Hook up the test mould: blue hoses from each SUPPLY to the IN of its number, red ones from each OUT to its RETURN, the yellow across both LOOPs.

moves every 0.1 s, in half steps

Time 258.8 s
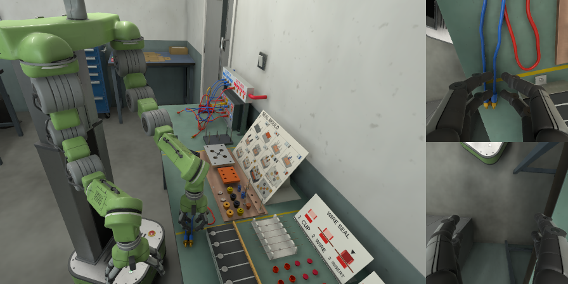C531 R460680349500600500593500536126t518426647i518574647m482574647r482426647e410634406 L498685399500600502600500504013t518514646i518485647m482486646r482514647e455615463

L498530504
L498524504
L498512502
L498504502
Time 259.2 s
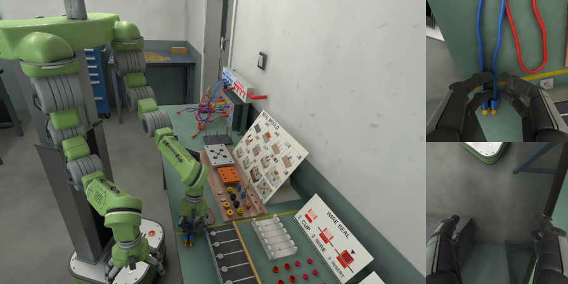C531 R460680350500600500593500536126t518426647i518574647m482574647r482426647e410634406 L498689399500600501600500503013t518514646i518485647m482486646r482514646e455617463

Lr500501500
hold
Lt500498500i500503500m500502500r500498500
Lt500495500i500505500m500504500r500496500
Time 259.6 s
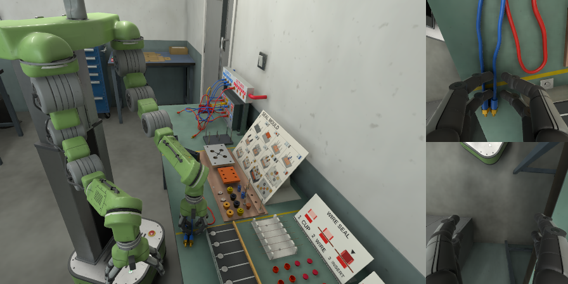C531 R460680349500600500593500536126t518426647i518574647m482574647r482426647e410634406 L498689399500600501600500503012t518514646i518486647m482486646r482513646e456617463

hold
Lt500495500i500505500m500504500r500496500
Lt500495500i500505500m500504500r500496500
Li500505500m500504500r500496500
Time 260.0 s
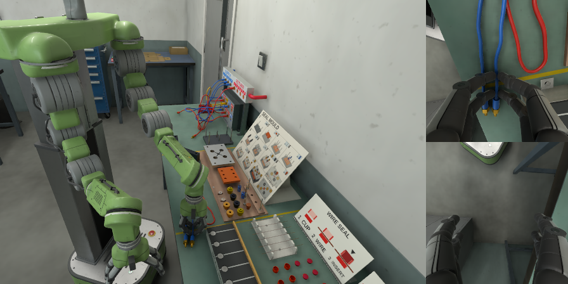C531 R460680349500600500593500536126t518426647i518574647m482574647r482426647e410634406 L498689399500600501600500503001t518508647i518490647m482490647r482510647e456616463

Lt500495500i500505500m500504500r500495500
Lt500494500i500506500m500505500r500495500
L497506508i500507499m500506499r500494499
L501506518t500493499i500508499m500507499r500493499
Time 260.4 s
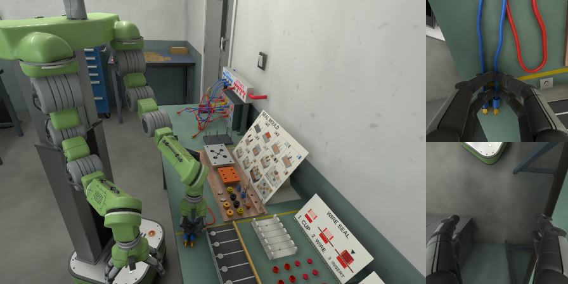C531 R460680349500600500593500536126t518426647i518574647m482574647r482426647e410634406 L498689399500600501600500503000t518506648i518491648m482490648r482509648e455617463

L506508532t500497499i500503499m500508499r500492499
L505508544502502500500t500495498i500506498m500504498r500495498
L503508550502506500500t500489495i500514494m500513494r500487494
L499508546502506500500t500484492i500522490m500520490r500480490
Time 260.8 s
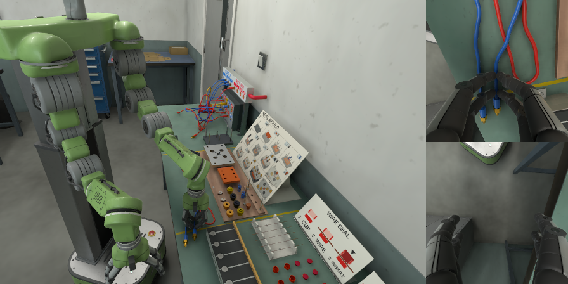C531 R460680349500600500593500536126t518426647i518574647m482574647r482426647e410634406 L499689407500600500600500501000t518505648i518491648m482491648r482508648e454621469

L498508538502504500500t500481490i500526486m500525487r500476487
L498508524
hold
hold
L500498502500500500500
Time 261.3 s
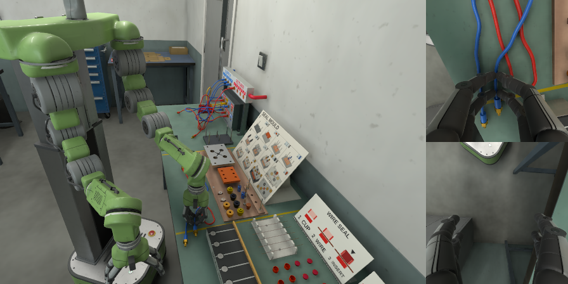C531 R460680349500600500593500536126t518426647i518574647m482574647r482426647e410634406 L499689410500600501600500499000t518505648i518491648m482491648r482508648e453623472

hold
hold
hold
hold
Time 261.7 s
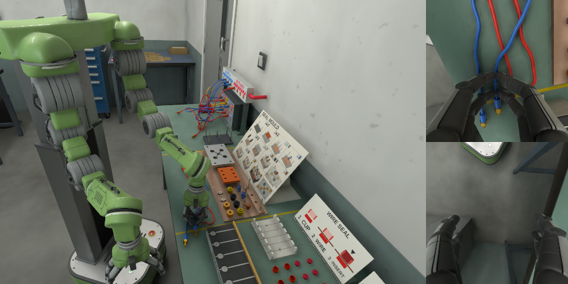C531 R460680349500600500593500536126t518426647i518574647m482574647r482426647e410634406 L500689410500600500600500499000t518505648i518491648m482491648r482508648e453623472

Lt500482491i500525487m500523488r500477488
Lt500491494i500515492m500514492r500486492
Lt500505498i500500497m500500497r500501497
Lt500512498i500492498m500492498r500509498
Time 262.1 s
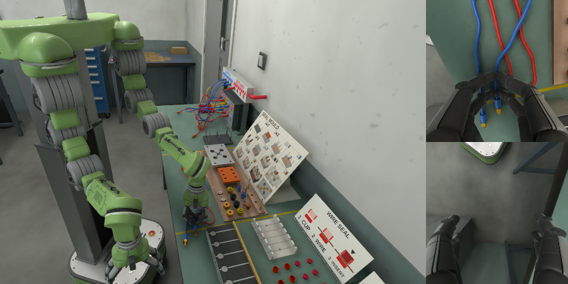C531 R460680349500600500593500536126t518426647i518574647m482574647r482426647e410634406 L500689410500600501600500499000t518506647i518492648m482490647r482508647e453623472

Lt500512499i500490499m500491499r500510499
Lt500510500i500490500m500491500r500510500
Lt500503500i500495500m500496500r500505500
Li500499500m500499500r500501500
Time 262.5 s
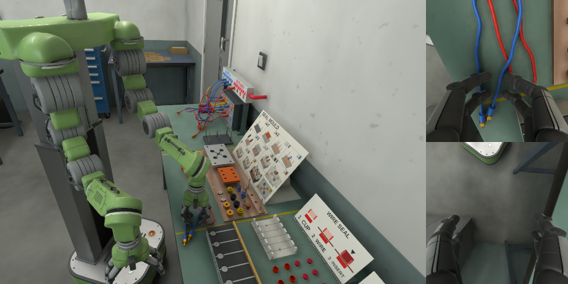C531 R460680349500600500593500536126t518426647i518574647m482574647r482426647e410634406 L500689410500600501600500499020t518518646i518482646m482482646r482519646e453623472

L498500500
L497498492500496500500
L497498484502492500500
L498498476500490500500
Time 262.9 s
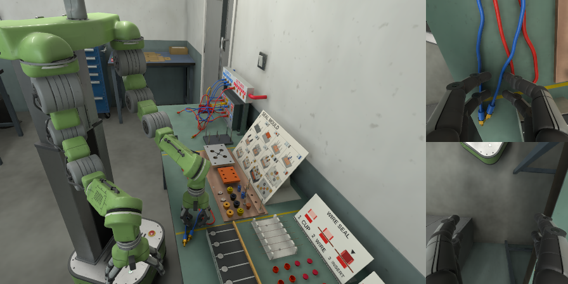C531 R460680349500600500593500536126t518426647i518574647m482574647r482426647e410634406 L499689408500600501600500502019t518518646i518482646m482482646r482518646e454621470

L500498474498488500500
L499506482500492500500
L499510490500496500500
L498508496m500499501r500501501
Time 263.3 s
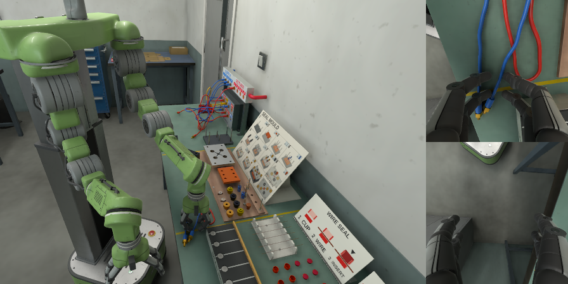C531 R460680349500600500593500536126t518426647i518574647m482574647r482426647e410634406 L500689403500600501600500509019t518518646i518483646m482482646r482517646e455618465

Lt500497499i500504499m500503499r500497499
Lt500494498i500509497m500508498r500492498
Lt500493498i500510497m500510497r500490497
Lm500508498
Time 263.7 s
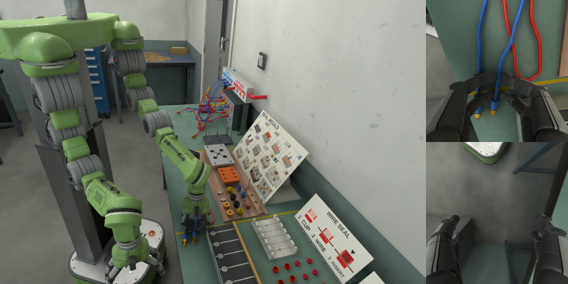C531 R460680349500600500593500536126t518426647i518574647m482574647r482426647e410634406 L500690403500600501600500509006t518513645i518491644m482489644r482510644e456618465

Lt500497500i500502500m500503500r500498500
Lt500499501i500499501m500499501r500501501
Lt500495499i500504499m500505499r500495499
Lt500490496i500512495m500513495r500487495
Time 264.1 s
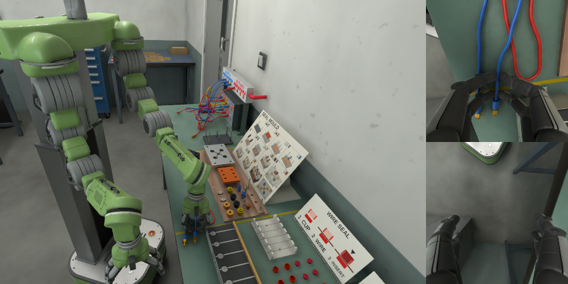C531 R460680349500600500593500536126t518426647i518574647m482574647r482426647e410634406 L500690403500600501600499509004t518512645i518492644m482490644r482510644e456618465

L495506512t500489495i500514494m500515493r500485493
L495504522500502502500t500489496
L496504530500506500500
L496504536500506500500
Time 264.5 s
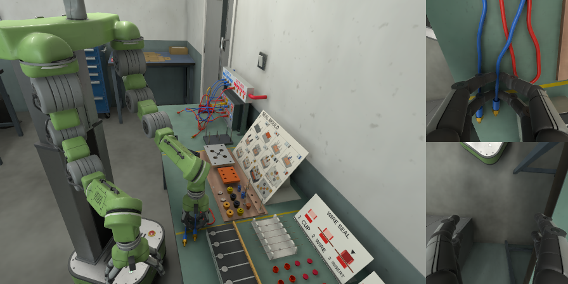C531 R460680349500600500593500536126t518426647i518574647m482574647r482426647e410634406 L499690406501600501600499506002t519510645i518492644m482490644r482509644e454620468

L496504536500506502500i500514494m500515494r500485494
L496504530
L499504522502504500500
Lt500489495i500515493r500485493
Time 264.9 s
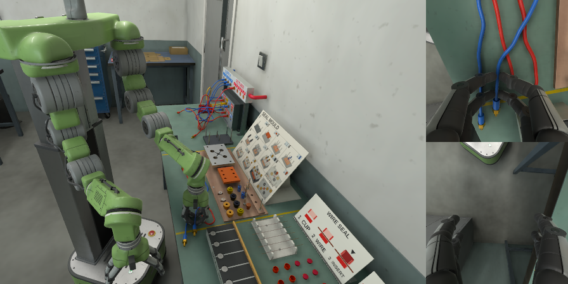C531 R460680349500600500593500536126t518426647i518574647m482574647r482426647e410634406 L499690411501600501600499503003t519510645i518492644m482490645r482509645e453623472

Lm500516493
L498504506
L500498502500500500500
hold
hold
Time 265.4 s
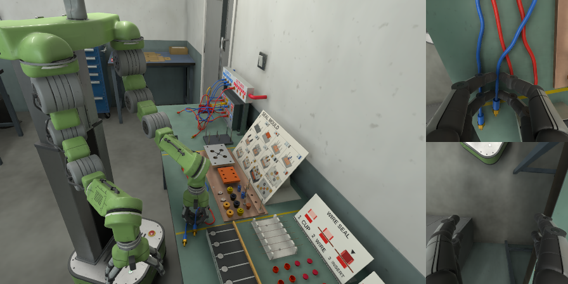C531 R460680349500600500593500536126t518426647i518574647m482574647r482426647e410634406 L500689410500600501600500503003t519510645i518492644m482490645r482509645e453623472

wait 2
Lt500490496i500513494m500514494r500486494
Lt500497498i500505498m500506497r500495497
Lt500505501i500494502m500495501r500505501
Lt500509501i500489502m500491501r500510501
Lt500509501i500487502m500489502r500511502
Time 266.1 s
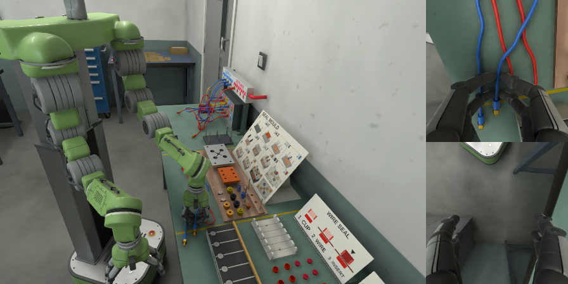C531 R460680349500600500593500536126t518426647i518574647m482574647r482426647e410634406 L499689411500600501600499503010t519514646i518488645m482488645r482513645e453623472

Lt500508501i500492501m500490502r500508501
Li500496501m500492502r500504501
Lt500500501
Lt500499500i500500501
